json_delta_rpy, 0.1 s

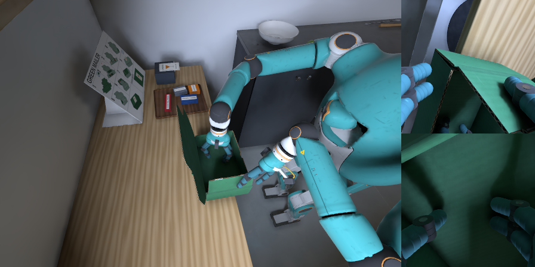R 553 -33 820, 2 15 -99, -95 32 3, 47, tips 0 -32 145, 12 32 146, -12 32 147. L 472 120 898, 49 12 -86, 81 32 50, 78, tips 0 48 146, 12 -47 147, -12 -47 147. Base. Camera 671 352 1508, -8 -60 -80, -99 14 0

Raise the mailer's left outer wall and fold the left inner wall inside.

{"right": {"grip": 0.46}, "left": {"position": {"x": -0.4, "y": 0.1, "z": -0.8}, "grip": 0.60}}
